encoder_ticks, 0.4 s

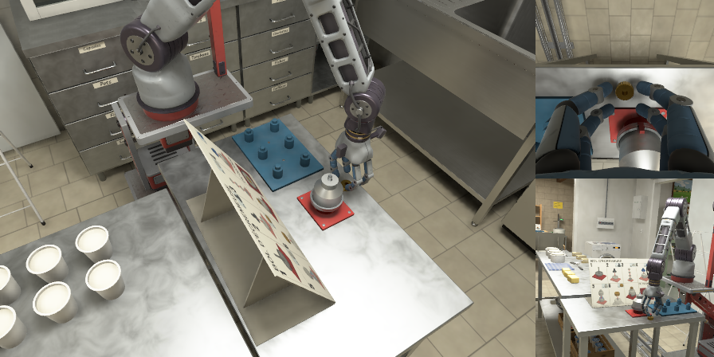R joints -37 43 108 0 29 35, 665 324 901, 1 0 -100, 100 4 1, 33, tips 19 -24 146, 18 24 147, -18 24 147, -18 -24 147. Torso joints 499. Base. Camera 1151 -187 1657, -58 32 -75, 49 87 -1
1627,2539,3271,2045,2377,2446,33,19,-24,146,18,24,147,-18,24,147,-18,-24,147,499,0,0,2048

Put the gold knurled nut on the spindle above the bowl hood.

1627,2570,3271,2045,2346,2447,19,19,-17,147,18,16,147,-18,16,147,-18,-15,147,499,0,0,2048
